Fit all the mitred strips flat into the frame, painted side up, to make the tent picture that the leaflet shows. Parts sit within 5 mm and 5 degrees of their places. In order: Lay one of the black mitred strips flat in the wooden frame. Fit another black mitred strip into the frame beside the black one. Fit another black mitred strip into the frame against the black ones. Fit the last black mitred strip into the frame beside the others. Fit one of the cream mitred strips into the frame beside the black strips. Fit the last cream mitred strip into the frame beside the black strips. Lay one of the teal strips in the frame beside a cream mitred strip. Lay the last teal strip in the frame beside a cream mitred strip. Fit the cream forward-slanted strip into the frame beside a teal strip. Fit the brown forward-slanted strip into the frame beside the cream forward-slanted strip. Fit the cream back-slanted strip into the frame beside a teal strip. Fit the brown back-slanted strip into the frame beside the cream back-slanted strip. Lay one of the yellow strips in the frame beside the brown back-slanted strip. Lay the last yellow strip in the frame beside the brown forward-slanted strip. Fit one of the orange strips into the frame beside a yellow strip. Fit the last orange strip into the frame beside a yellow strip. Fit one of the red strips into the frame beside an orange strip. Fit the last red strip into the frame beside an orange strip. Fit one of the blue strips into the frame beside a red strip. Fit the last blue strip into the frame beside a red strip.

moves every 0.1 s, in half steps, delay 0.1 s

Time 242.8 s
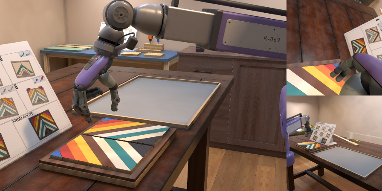C515 R477564446525596511412528462050t515515622i524580623m506581623r492532578l482532570e514511461

R550492513
R531496509
hold
hold
R501500502
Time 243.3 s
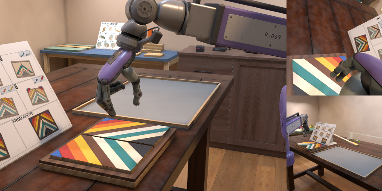C515 R490561448526596511412528462050t515515622i524580623m506581623r492532578l482532570e524510463

hold
hold
hold
hold
hold
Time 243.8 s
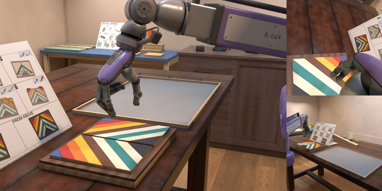C515 R490561449526596511412528462050t515515622i524580623m506581623r492532578l482532570e524510463

hold
hold
hold
hold
hold
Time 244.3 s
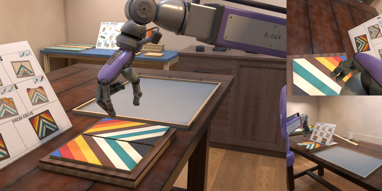C515 R490561449526596511412528462050t515515622i524580623m506581623r492532578l482532570e524510463

done
